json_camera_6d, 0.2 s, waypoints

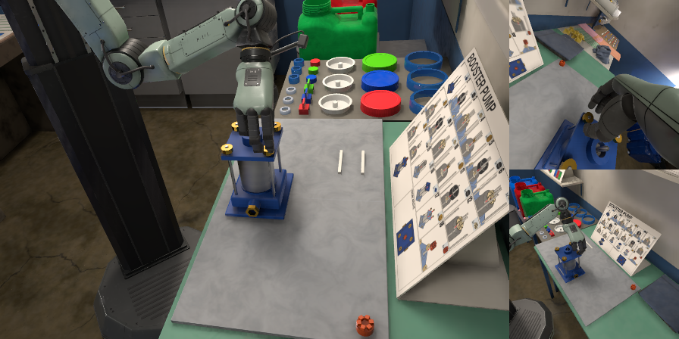R 28 -68 938, 13 78 61, -20 63 -75, 34, tips 19 29 149, 31 82 150, 8 83 149, -13 49 80. Base. Camera 1548, -13 -78 -61
{"arm": {"position": [0.028, -0.068, 0.938], "rotation": [0.971, 0.025, -0.237, -0.200, 0.626, -0.754], "gripper": 0.034, "thumb": [0.019, 0.029, 0.149], "index": [0.031, 0.082, 0.150], "middle": [0.008, 0.083, 0.149], "ring": [-0.013, 0.049, 0.080]}, "base": [0.000, 0.000, 0.000]}

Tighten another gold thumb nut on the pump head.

{"arm": {"position": [0.027, -0.079, 0.939], "rotation": [0.988, -0.048, -0.146, -0.084, 0.625, -0.776], "gripper": 0.034, "thumb": [0.019, 0.030, 0.149], "index": [0.031, 0.082, 0.150], "middle": [0.008, 0.083, 0.150], "ring": [-0.013, 0.048, 0.079]}, "base": [0.000, 0.000, 0.000]}
